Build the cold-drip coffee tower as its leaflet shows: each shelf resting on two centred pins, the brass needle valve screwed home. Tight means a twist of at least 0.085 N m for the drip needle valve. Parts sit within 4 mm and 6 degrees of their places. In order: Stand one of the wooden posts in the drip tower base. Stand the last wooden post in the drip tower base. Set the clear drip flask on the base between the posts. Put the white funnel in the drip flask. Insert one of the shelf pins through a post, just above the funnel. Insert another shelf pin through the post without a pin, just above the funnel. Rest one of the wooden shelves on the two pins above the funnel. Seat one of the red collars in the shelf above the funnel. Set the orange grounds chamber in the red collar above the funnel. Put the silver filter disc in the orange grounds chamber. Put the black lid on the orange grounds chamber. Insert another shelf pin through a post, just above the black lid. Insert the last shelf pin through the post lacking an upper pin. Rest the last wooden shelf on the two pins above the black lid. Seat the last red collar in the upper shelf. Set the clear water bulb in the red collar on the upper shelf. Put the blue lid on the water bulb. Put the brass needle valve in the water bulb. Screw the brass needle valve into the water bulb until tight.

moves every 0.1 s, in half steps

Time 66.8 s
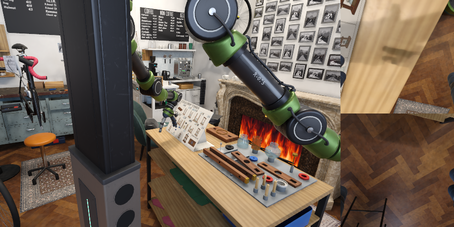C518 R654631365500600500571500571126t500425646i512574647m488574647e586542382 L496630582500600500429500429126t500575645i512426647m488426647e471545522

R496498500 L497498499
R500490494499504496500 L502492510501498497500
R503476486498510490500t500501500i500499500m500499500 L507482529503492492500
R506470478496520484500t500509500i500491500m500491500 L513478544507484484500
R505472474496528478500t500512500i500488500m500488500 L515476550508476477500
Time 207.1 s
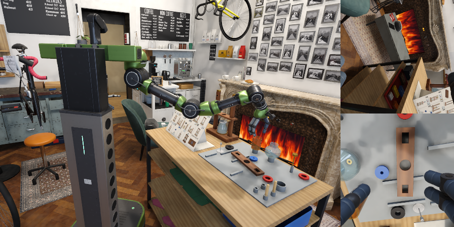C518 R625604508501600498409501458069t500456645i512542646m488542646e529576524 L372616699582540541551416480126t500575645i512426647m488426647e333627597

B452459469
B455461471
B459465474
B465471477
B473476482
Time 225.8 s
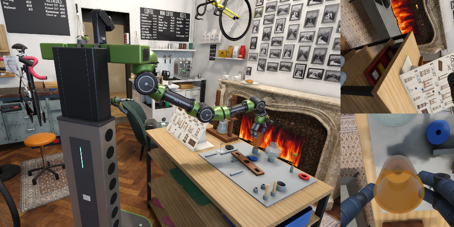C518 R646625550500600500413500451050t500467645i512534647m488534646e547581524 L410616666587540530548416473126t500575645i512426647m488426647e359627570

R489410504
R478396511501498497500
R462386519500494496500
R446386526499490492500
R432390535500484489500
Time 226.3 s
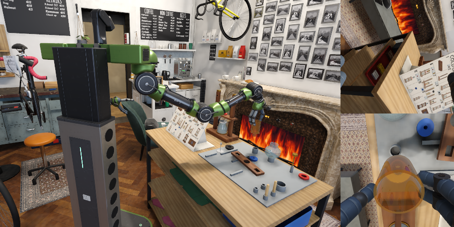C518 R640602554504600500415503447050t500467645i512534647m488533647e546581525 L410616666587540530548416473126t500575645i512426647m488426647e359627570

R422400542500480489500
R416408548500476489500
R412414554501476491500
R410420560502474493500
R409426564500474496500
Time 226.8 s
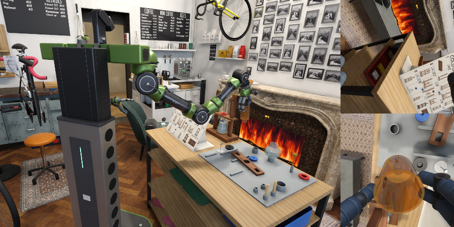C518 R622583565512599502426510433050t500467645i512534647m488533647e541587531 L410616666587540530548416473126t500575645i512426647m488426647e359627570

R410432570501474497500
R411436578502474499500
R415440583500472500500
R422446591499472503500
R430452601500470504500
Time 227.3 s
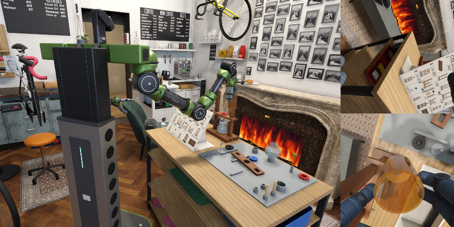C518 R604571583512599504441511420050t500467645i512534647m488533646e538585541 L410616666587540530548416473126t500575645i512426647m488426647e359627570

R442460609498470505500
R458470618497470508500
R481486621495470509500
R506504623496470510500
R527528612493470509500
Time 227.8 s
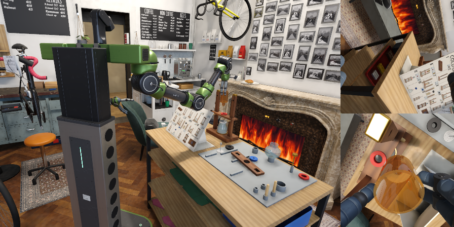C518 R599568609504600503461504408050t500467645i512534647m488533647e537573555 L410616666587540530548416474126t500575645i512426647m488426647e359627570

R543552597495472509500
R545568570496480506500
R534574542498488505500
R521566520
R509550505502498499500
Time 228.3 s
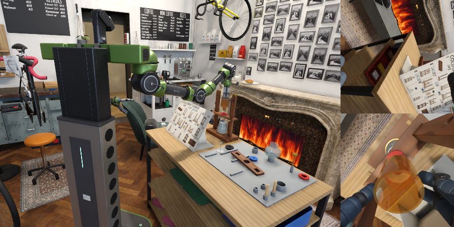C518 R607582622499600499472499404050t500467645i512534647m488533647e539563560 L410616666587540530548416473126t500575645i512426647m488426647e359627570

R502530499
hold
R497502499
hold
hold
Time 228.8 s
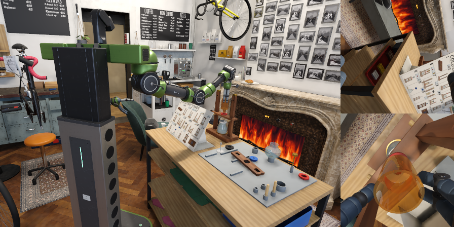C518 R607585622500600500472500404050t500467645i512534647m488533647e538565559 L410616666587540530548416473126t500575645i512426647m488426647e359627570

hold
R497502497499500498500
R499508496497500499500
R497512497
R497514497
R497516497
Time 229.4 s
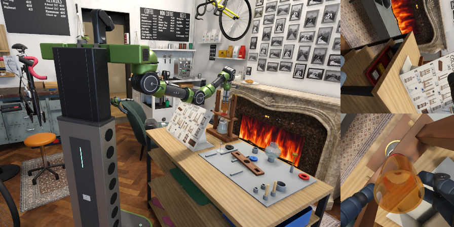C518 R607587622500600499472499404050t500467645i512534647m488533647e538566559 L410616666587540530548416473126t500575645i512426647m488426647e359627570

R497518497
R497524497
R497528499
R497528499
R497520499
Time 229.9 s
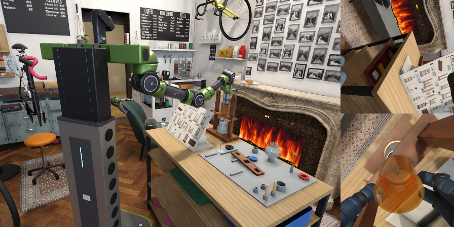C518 R607593622500600499472499404050t500467645i512534647m488533647e537570558 L410616666587540530548416473126t500575645i512426647m488426647e359627570

R497510497
hold
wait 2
R497500499
hold
Rt500508499i500493499m500494499
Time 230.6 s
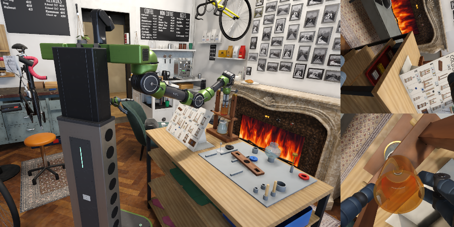C518 R607595622500600499472499404050t500467645i512534647m488534646e537570558 L410616666587540530548416473126t500575645i512426647m488426647e359627570

Rt500499500i500499500m500499500
Rt500498500i500502500m500502500
Rt500498500i500503500m500503500
Rt500497500i500504500m500504500
Rt500492500i500508500m500508500
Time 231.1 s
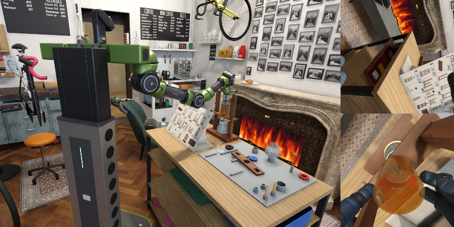C518 R607595622500600499472499404057t500463645i512537647m488537647e537571558 L410616666587540530548416473126t500575645i512426647m488426647e359627570

R497486497t500491500
R497466497
R493446488t500511500i500489500m500489500
R485434474t500512500i500488500
R474440446t500512500i500488500m500488500
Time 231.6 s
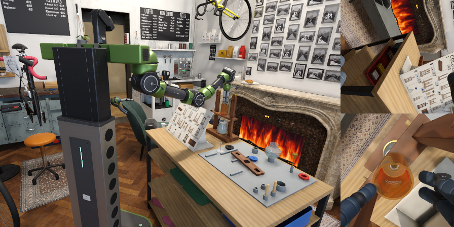C518 R606587619500600499472499404050t500466645i512533647m488533647e537569558 L410616666587540530548416473126t500575645i512426647m488426647e359627570

R464458415502500499500t500512500i500488500m500488500
R459486391502502499500t500503500i500498500m500498500
R460510378504504499500t500508499i500494499m500494499
R466532376504506499500t500501500i500499500m500499500
R468548377503508501500t500506499i500494499m500494499
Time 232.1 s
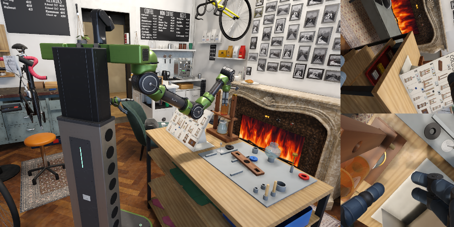C518 R599585599502600502470502405034t500475645i512526646m488526646e535585547 L410616666587540530548416473126t500575645i512426647m488426647e359627570

R472560382501510502500t500501500i500497500m500498500
R475568387497514503500t500504499i500497499m500497499
R474574392493516505500t500509498i500493499m500493499
R474580396491518506500t500502500i500499500m500499500
R475584400490520506500t500505499i500495499m500495499
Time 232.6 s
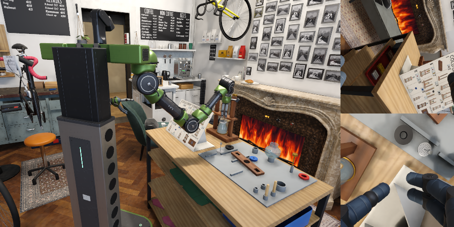C518 R594602572500600499459499409022t500481644i512520646m488520646e528602533 L410616666587540530548416473126t500575645i512426647m488426647e359627570

R475588404488522507500t500494502i500503501m500503501
R474592412490518506500
R470596419493512505500
R474592435
R478580455
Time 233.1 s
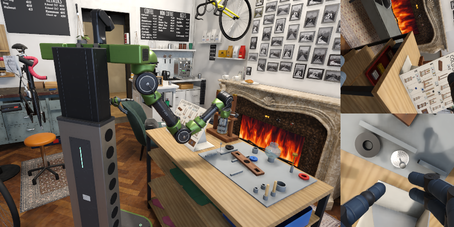C518 R588623555496600494450493414029t500476646i512522646m488522646e516615523 L410616666587540530548416473126t500575645i512426647m488426647e359627570

R485556474498500501500
R490530487
hold
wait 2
R499498498
R499502498
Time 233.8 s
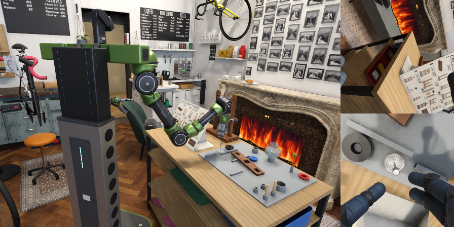C518 R587628552496600493450492414029t500476646i512522646m488522646e511618520 L410616666587540530548416473126t500575645i512426647m488426647e359627570

R500518500
R500536500500502500500
R498548501
R497548499
R497544499
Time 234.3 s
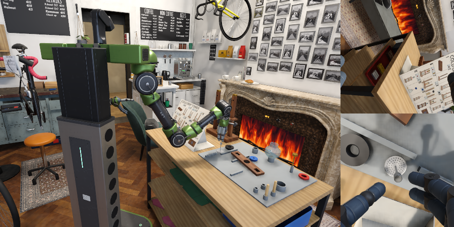C518 R587636553495600493449492414029t500476646i512522646m488522646e508620519 L410616666587540530548416473126t500575645i512426647m488426647e359627570

R499538498
R499526498
hold
hold
Rt500504500i500496500m500496500
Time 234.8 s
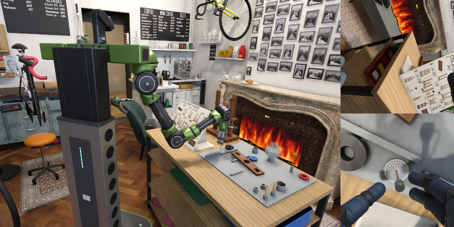C518 R588641552495600493449492414029t500476646i512522646m488522646e506621519 L410616666587540530548416473126t500575645i512426647m488426647e359627570

R497498499t500505500i500495500
Rt500505500m500495500
Rt500505500i500495500m500495500
Rt500505500i500495500m500495500
Rt500505500i500495500m500495500
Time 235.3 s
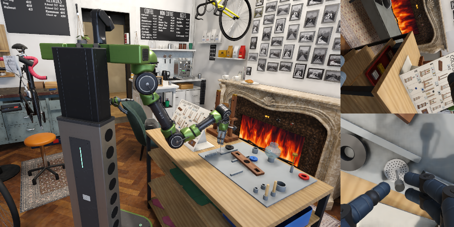C518 R587641553495600493449492414016t500483646i512516647m488516646e506621519 L410616666587540530548416473126t500575645i512426647m488426647e359627570

Rt500505500i500495500m500495500
Rt500505500i500495500m500495500
Rt500505500i500495500m500495500
Rt500505500i500495500m500495500
Rt500501500i500495500m500499500
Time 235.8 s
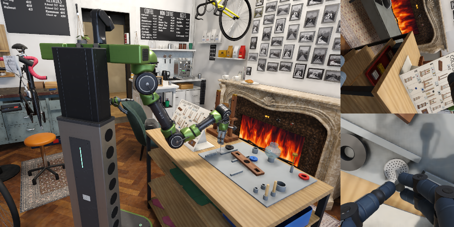C518 R587641553495600493449492414003t500490646i512509647m488510647e506621519 L410616666587540530548416473126t500575645i512426647m488426647e359627570

Rt500503499i500499499m500498499
Rt500505497i500497498m500496498
Rt500505498i500499499
Ri500497499
hold
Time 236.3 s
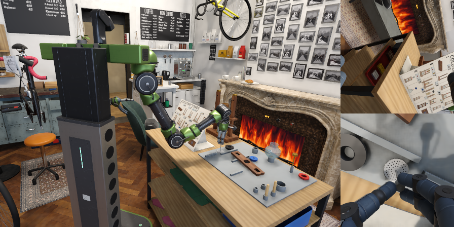C518 R587641553495600493449492414002t500490646i512509647m488510647e506621519 L410616666587540530548416473126t500575645i512426647m488426647e359627570

hold
R497476499
R497454499
R501428502
R503412507
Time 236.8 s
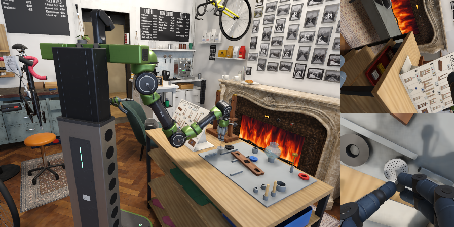C518 R588633553496600493449492414002t500490646i512509647m488510647e508620519 L410616666587540530548416473126t500575645i512426647m488426647e359627570

R510394520
R517382536
R521378554501500497500
R524380566502498495500t500505498
R521386575506498493500m500495498
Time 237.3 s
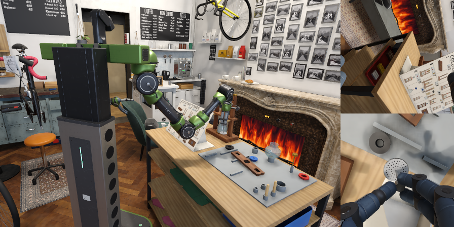C518 R591611561497600494450493414002t500490646i512509647m488510647e522609527 L410616666587540530548416473126t500575645i512426647m488426647e359627570

R519388581506498493500
R517392586506500493500i500497499
R516392588
R514394589502502499500
R511396593
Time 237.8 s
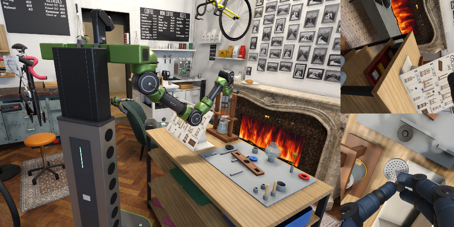C518 R596586582500600497449497414001t500491645i512509647m488510647e533593540 L410616666587540530548416473126t500575645i512426647m488426647e359627570

R512398596498502505500
R514402600496502506500
R518410605495504509500
R522424610495504509500
R533448616
